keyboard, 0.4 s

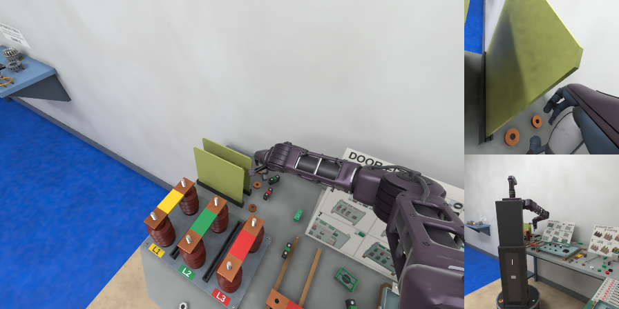R 93 617 464, 0 100 0, -24 0 97, 24, tips 13 14 90, 14 65 91, 5 36 63, -8 34 56, -18 33 50. Base. Head -9 49. Camera 705, 0 75 66, 100 0 0

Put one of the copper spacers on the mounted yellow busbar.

> f45
